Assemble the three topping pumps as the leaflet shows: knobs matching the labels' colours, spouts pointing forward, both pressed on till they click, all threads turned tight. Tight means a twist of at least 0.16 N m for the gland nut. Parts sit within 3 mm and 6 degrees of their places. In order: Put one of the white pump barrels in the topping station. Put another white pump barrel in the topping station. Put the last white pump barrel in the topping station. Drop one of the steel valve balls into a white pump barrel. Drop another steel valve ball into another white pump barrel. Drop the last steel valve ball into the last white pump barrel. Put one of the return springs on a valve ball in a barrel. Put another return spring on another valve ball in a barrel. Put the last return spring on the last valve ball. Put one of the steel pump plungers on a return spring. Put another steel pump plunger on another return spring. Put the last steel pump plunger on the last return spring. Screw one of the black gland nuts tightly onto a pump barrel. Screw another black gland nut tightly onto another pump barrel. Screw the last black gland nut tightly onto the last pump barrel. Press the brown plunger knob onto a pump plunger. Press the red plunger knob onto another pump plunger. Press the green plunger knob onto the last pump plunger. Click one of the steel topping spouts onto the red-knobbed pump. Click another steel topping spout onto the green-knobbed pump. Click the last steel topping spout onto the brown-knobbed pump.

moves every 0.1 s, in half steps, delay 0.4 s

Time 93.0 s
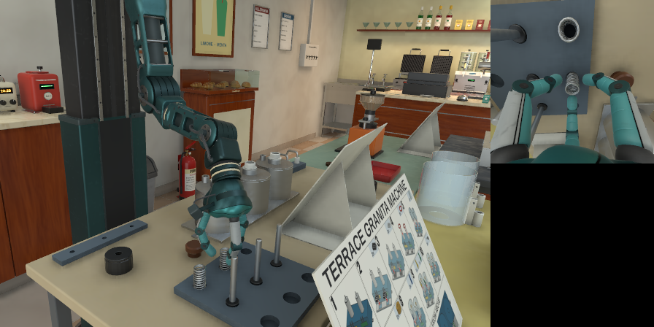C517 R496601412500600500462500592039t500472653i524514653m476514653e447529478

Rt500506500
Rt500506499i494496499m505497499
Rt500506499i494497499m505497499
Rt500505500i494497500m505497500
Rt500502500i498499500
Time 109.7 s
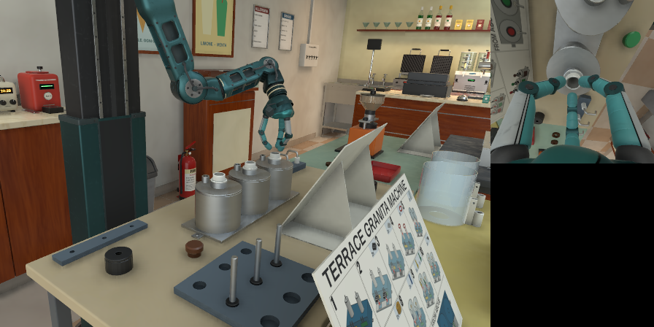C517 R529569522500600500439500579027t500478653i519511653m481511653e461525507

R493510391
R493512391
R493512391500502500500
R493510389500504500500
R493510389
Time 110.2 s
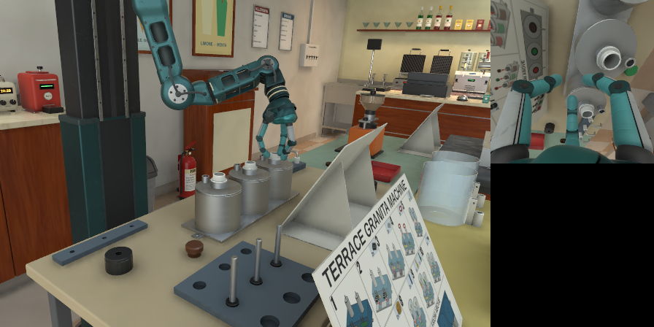C517 R527569494500600500441500581039t500472653i524514653m476514653e454528497

R493510391498502500500
R493510391498504500500
R493510391
R493510391
R493510391498502500500
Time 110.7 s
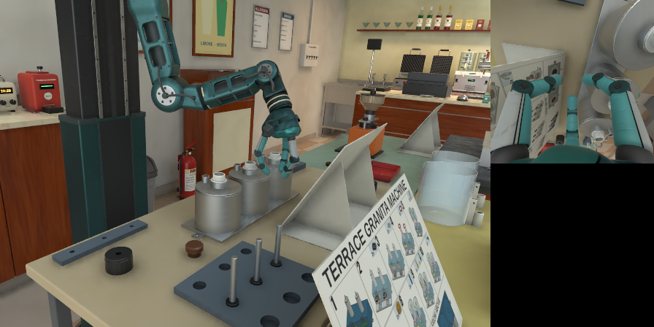C517 R526572465500600501443499582039t500472653i524514653m476514653e452529490

R494512394
R494514404498502500500
R495518425498504500500
R496522448
R498514475
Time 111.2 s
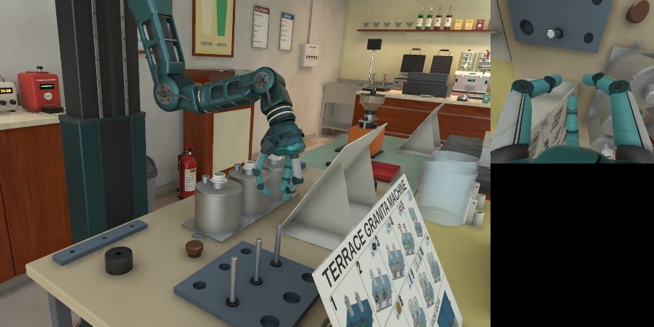C517 R524575435500600501445499583039t500472653i524514653m476514653e457527480

R499504494
hold
hold
R502520500t500504500i497498500m503498500
R502540500t500503499i496498499m504498499
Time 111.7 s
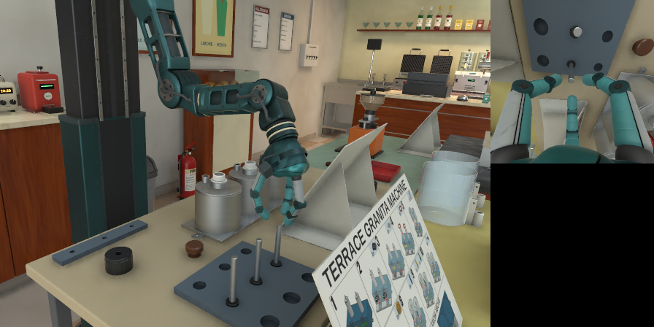C517 R523580417500600501447499584039t500472653i524514653m476514653e461524472

R500548500t500507497i491495496m509495496
R500544498t500501499i498499499m501499499
R500534498t500505499i494497498m506497498
R500522500t500498502i502501502m498501502
Rt500500501i499499500m501499500
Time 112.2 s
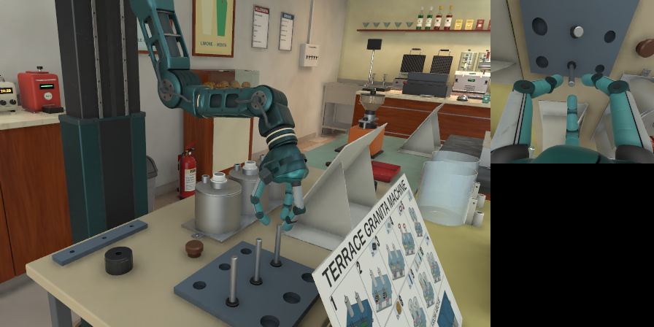C517 R523584417500600500447500585034t500475653i522513653m478513653e461524472

R500502500t500505498i493496497m507496497
Rt500500501i502501501m498501501
Rt500499501
Rt500499502i503501503m497502503
Rt500504500i498499501m502499501
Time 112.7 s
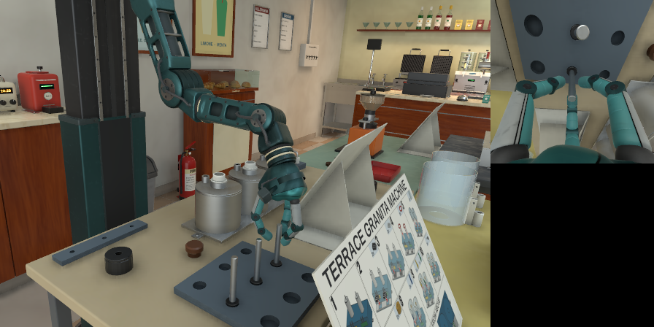C517 R523592417500600500446500584026t500477652i518510652m482510651e462523471

Rt500505500i496498500
Rt500506500i495497500m504497500
Rt500505500i495497500m504498500
Rt500505500m504498500
Rt500505500i495497500m504497500
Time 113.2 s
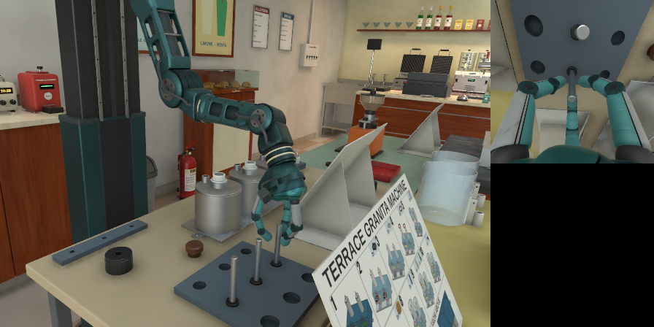C517 R523592417500600500447500584025t500480653i518510653m482510653e462523471

Rt500505500i495497500m504497500
Rt500501499i499499499m501499499
Rt500505497i493496496m507496496
Rt500510494i487493491m513493492
Rt500514493i483490489m517490490
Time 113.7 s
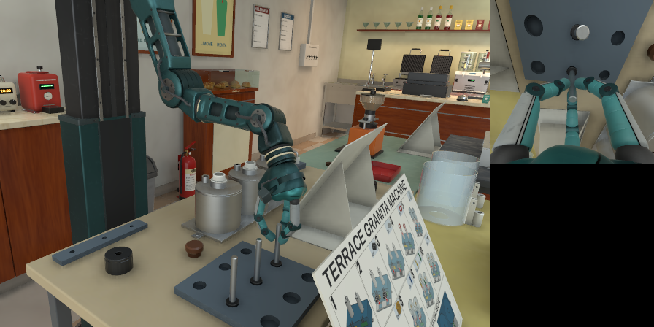C517 R523592417500600500447500584011t500487653i512507653m488507653e462523471

R500494500t500513493m516491490
R500466500i485491490
R497434503
R488418518500504500500
R476418533500508500500
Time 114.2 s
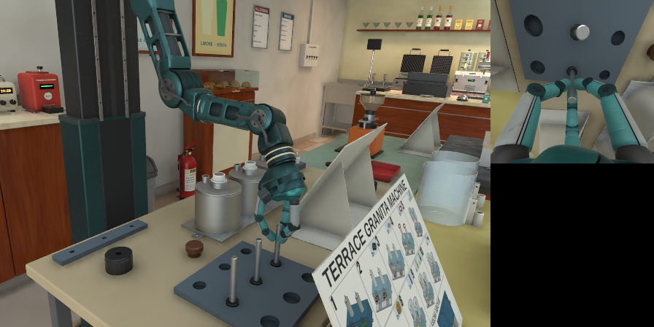C517 R523592417500600500447500585007t500489652i510506652m489506652e462523471

R464428549500510500500
R457440562502510500500
R451450569502510500500
R448456572501510502500
R448462574501512502500
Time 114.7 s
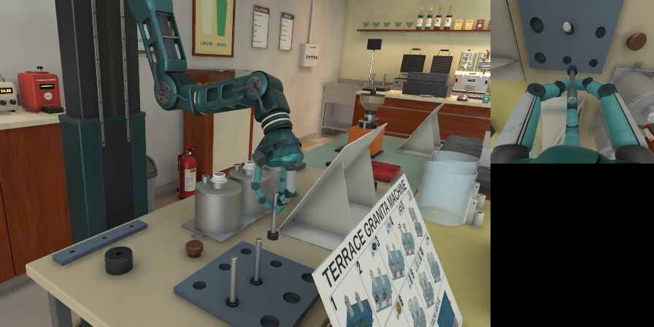C517 R520574422501600499450501586007t500489652i510506652m489506652e458525475

R448464574501512502500
R446464573502510500500
R446464573502510500500
R445464575501510502500
R448466574501510502500
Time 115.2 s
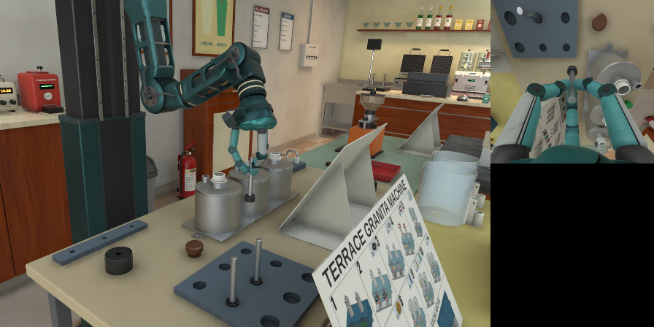C517 R506561440501600500459501591007t500489652i510506652m489506652e447530486

R454480565501510502500
R462496555501508502500
R478512534
R491520512502502500500
R500516500
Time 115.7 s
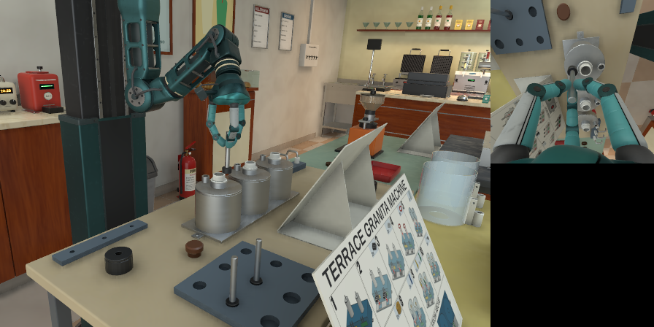C517 R491552460501600500467501594007t500489652i510506652m489506652e434531493

hold
hold
hold
hold
R500500500
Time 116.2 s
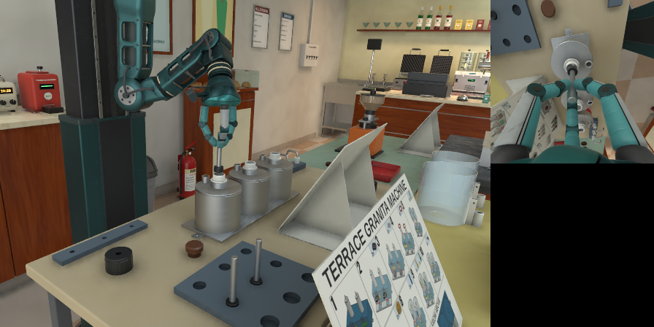C517 R487555466500600500470500595007t500489652i510506652m489506652e427531495

R500502498
R500506498
R500508498
R500508500
R500508500
R500508500
R500506500
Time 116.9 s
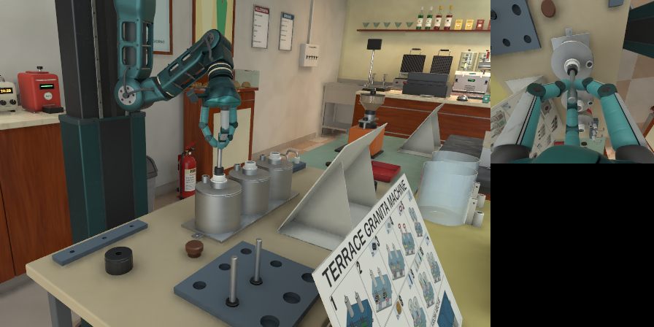C517 R487555466500600500470500595007t500489652i510506652m489506652e426531495

R500504500
hold
hold
hold
R500522500i485492491m515490490
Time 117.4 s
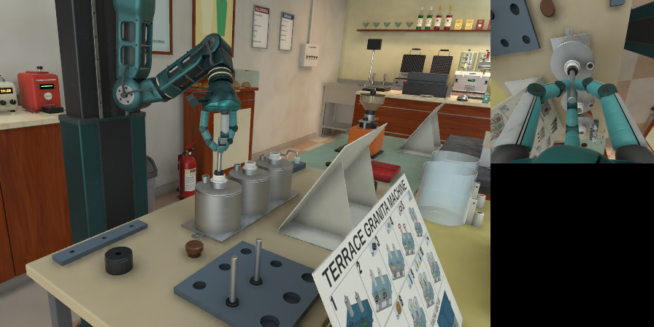C517 R487557466500600500470500595007t500489652i510506652m489506652e425530495

R500546500
R498556500
R498552500
R498538500m515490490
R500520500m515490490
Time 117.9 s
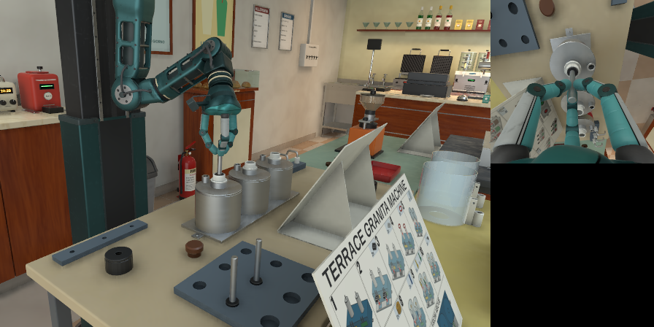C517 R488561466500600500470500595007t500489652i510506652m489506652e424530495

R500508500m515490490
Rm515490490
Rm515490490
Rm515490490
Rt500509496i489494494m512492493
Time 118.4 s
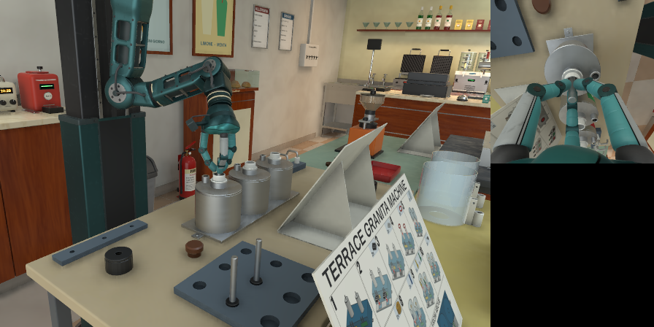C517 R487571465500600501470500595007t500489652i510506652m489506652e420530496

Rt500503499i496498498m504497498
R500498500t500499500i501500500m499500500
R500496500t500499500m499501500
R502494500t500498499i501501499m499501499
R502478500t500498499i502501499m498501499
R500462500t500494500i505503500m495503500
R500454500t500491500i508505500m493504500
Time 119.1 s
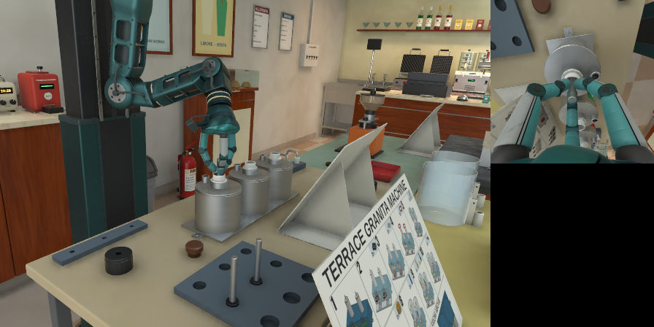C517 R487571466500600500470500595009t500488653i511506652m488507652e419530496

R501456494i507504501
R514464460m497502500
R529476423
R538492400
R539506394
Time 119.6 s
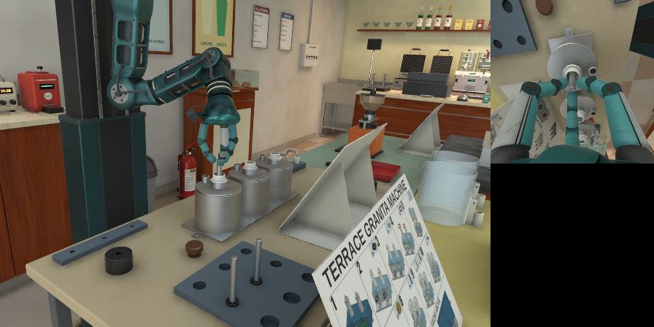C517 R487564466500600500470500595020t500482652i515509652m484510652e422530496

R540510392498500500500
R537512396
R537514396
R539518396
R541524397
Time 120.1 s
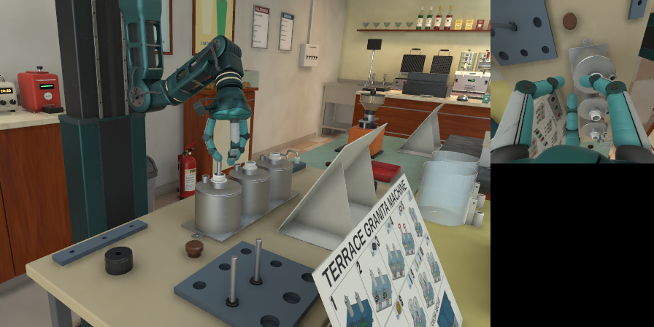C517 R495559446500600501470499595029t500477652i520511653m481511652e438531491

R538534400
R533548411
R530558425
R520560451
R510556476
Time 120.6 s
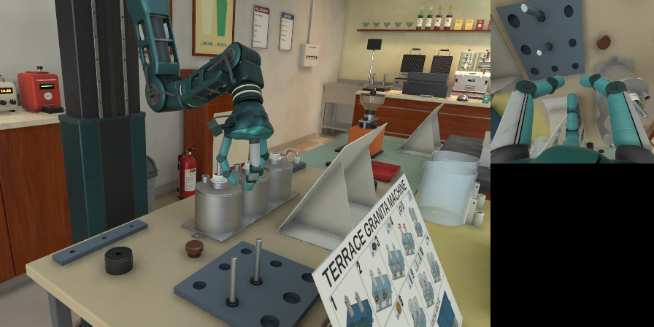C517 R505564418500600501470499595029t500477652i520511653m481511652e453527476

R505536495
hold
hold
hold
R500520500
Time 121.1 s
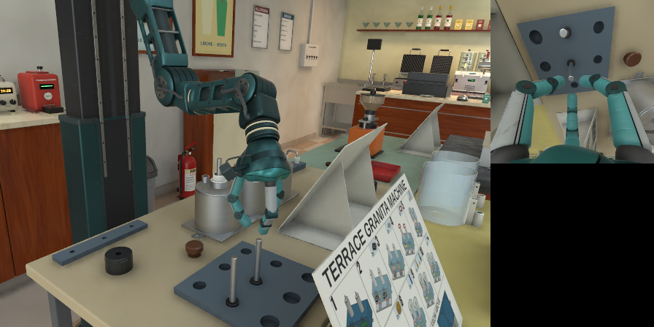C517 R511578400500600501470499595029t500477652i520511653m481511652e461522465

R500540500
R500548502
R500546502
R501536502
R500522500
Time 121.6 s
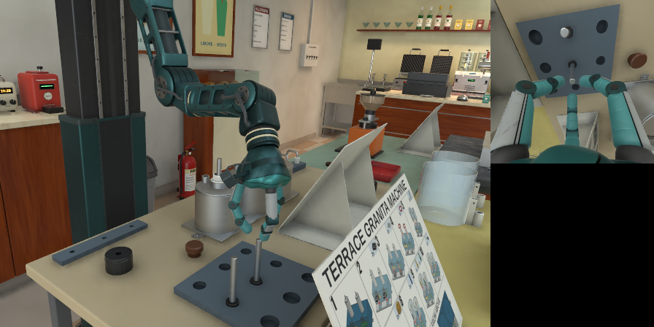C517 R512581400500600500470500595029t500477652i520511653m481511652e461522465

R500510500
hold
hold
Rt500502501i497498500m501499501
Rt500504501i495497500m503498501
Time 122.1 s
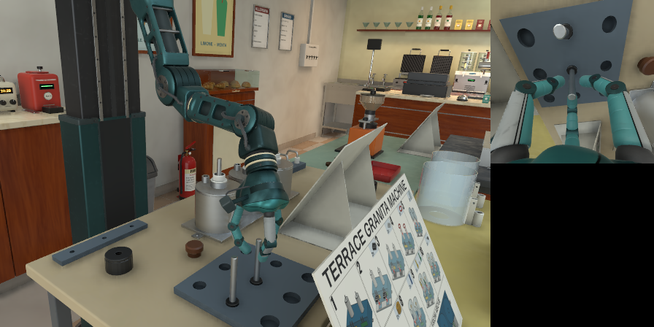C517 R512592401500600500470500595029t500477652i520511653m481511652e462521464

Rt500504500
Rt500506500i495497500m505497500
Rt500506500i495497500m505497500
Rt500505500i495497500m505497500
Rt500506500i495497500m505497500
Rt500506500i495497500m505497500
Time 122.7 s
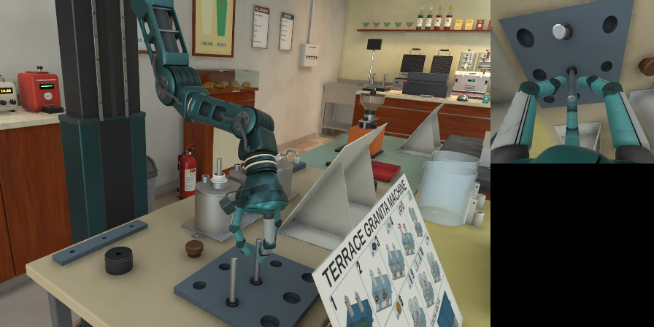C517 R512592401500600500470500595021t500481653i515509653m483510653e462521464

Rt500500499i499499499m506497499
Rt500504497i494496496m506497496
Rt500509494i488493492m511494492
Rt500511495i486492492m511493492
R500494500
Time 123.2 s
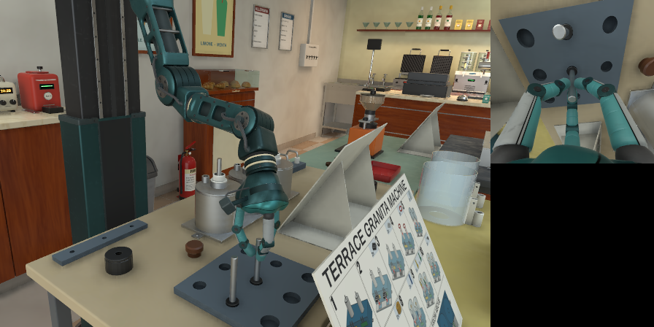C517 R512592401500600500470500595009t500488654i511506654m489507654e462521464

R500464500m511494494
R499436506
R500428535500494500500t500510495i487492492m512493493
R498436569500488500500t500512494i485491491m513492492
R497450592500486502500t500513494i484490490m515491491
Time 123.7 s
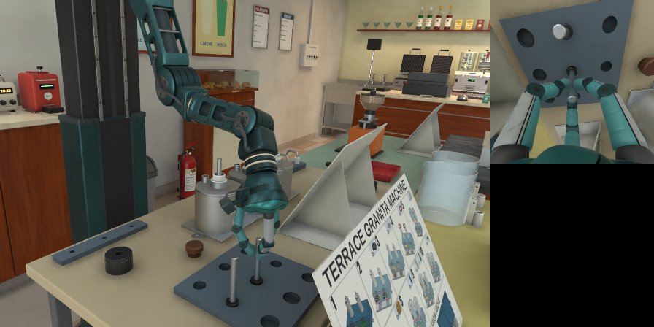C517 R512591401500600500470500595007t500488652i510506653m490506652e461521464

R497460600501488502500t500513493i483490489m516491490
R498466604502488500500
R496468602502486500500t500513493
R496468602502486500500
R498468602502486500500
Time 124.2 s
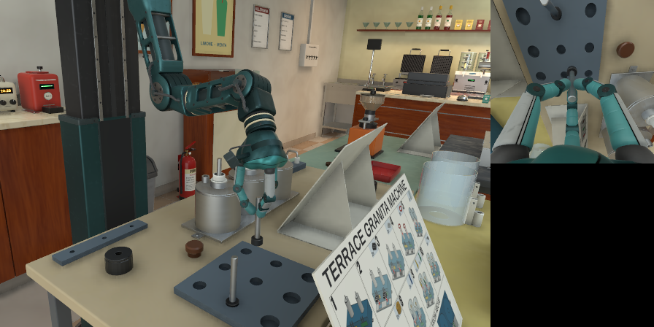C517 R511574416500600499463501593007t500488652i510506653m490506652e456526474

R498468604502488500500
R498466604502488500500
R498468602502486500500
R498468602502486500500
R496468602501486502500
